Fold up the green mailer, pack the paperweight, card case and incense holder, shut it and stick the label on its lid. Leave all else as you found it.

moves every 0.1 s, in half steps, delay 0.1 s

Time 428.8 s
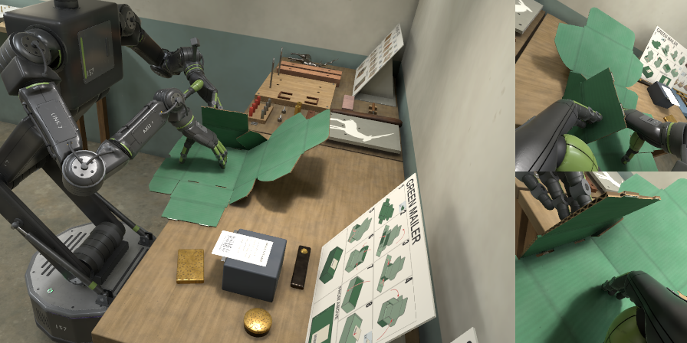C533 R474667518495600498598505520096t516488623i521606624m505606625r488607622l472604602e413642453 L465638552474541413405475516096t515512623i521399626m504393625r487393621l472396602e418643660

L507516592491504496500i500495498e431412571
L505528585492504497500m500500499e429450540
L499542579494504501500e426498510
L481548570496506499500i500496499
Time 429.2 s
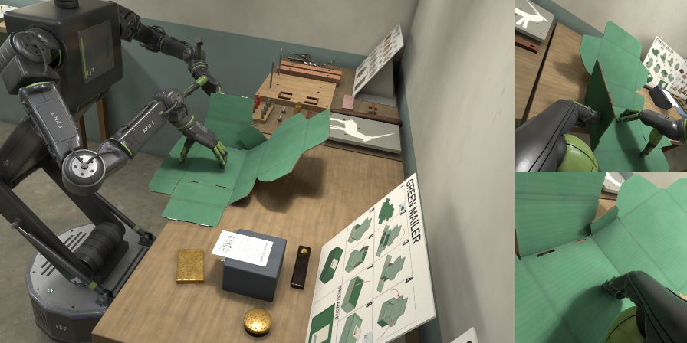C533 R474668518495600498598505520096t516488623i521606624m504607624r488607622l472604602e412642453 L466643574473536411404479521096t515512623i521398625m504394625r487393621l472396602e399626675

R498522496m500501502 L460546558496508495500
L443548547496508492500
L437552538496510492500
L454570516491508496500
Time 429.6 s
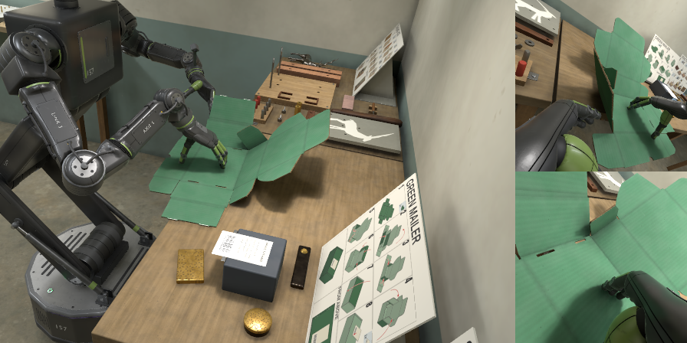C533 R474668518495600498598505520096t516488623i521606624m504607625r488607622l472604602e412642453 L457654587470534411405485526096t515512623i521394624m504394625r487393621l472396602e377634669

Rm500501502 L478588493484506498500
L487596483481506499500
Rm500500502 L487590481483506500500
L488554469490504500500
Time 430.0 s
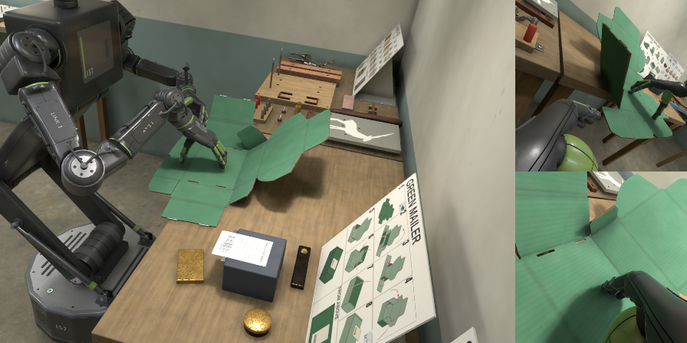C533 R474667518495600498598505520096t516488623i521606624m504607625r488607622l472604602e412642453 L451672587467523409406491532096t515512623i521394624m504394625r487393621l472396602e373648657

L492516457
L495502452
L496496455
L498472469
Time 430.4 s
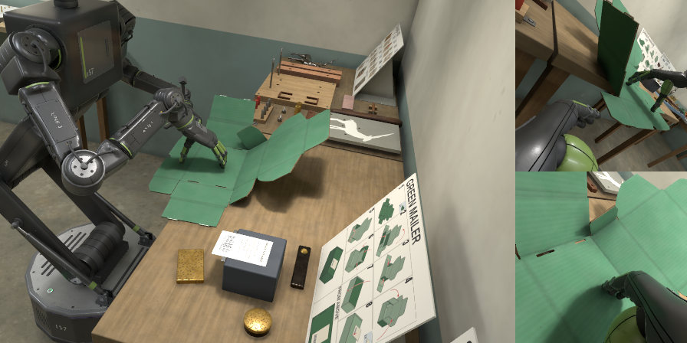C533 R474667518495600498598505520096t516488623i521606624m504607625r488607622l472604602e412642453 L449676578465521408406492534096t515512623i521394624m504394625r487393621l472396602e372651653

L501450481e507480525
L501442481e509478529
L499442474
L499448464
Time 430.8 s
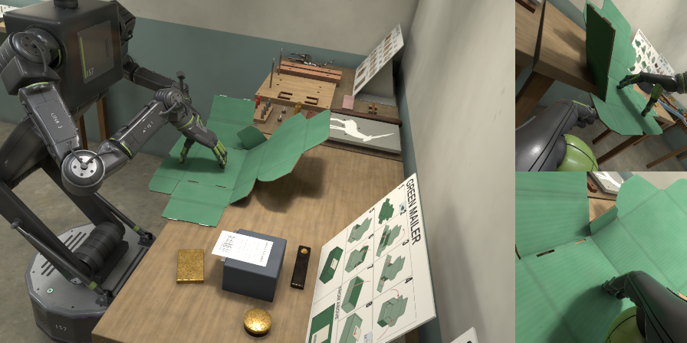C533 R474667518495600498598505520096t516488623i521606624m504606625r488607622l472604602e413642453 L448666573466521409406491533096t515512623i520394624m504394625r487393621l472396602e374647658

L498456456
L496466448
L494476441
L493484438
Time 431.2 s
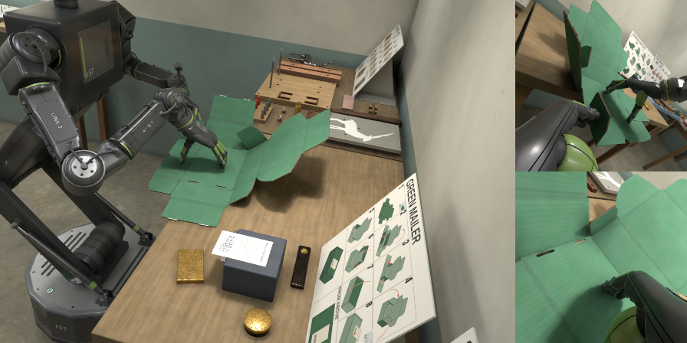C533 R474667518495600498598505520096t516488623i521606624m504607625r488607622l472604602e413642453 L446657564466521409406491533096t515512623i520394624m504394625r487393621l472396602e379647660

Rm500501501 L495492436i501500500
L493502435m501500501
L492506440
L496506462
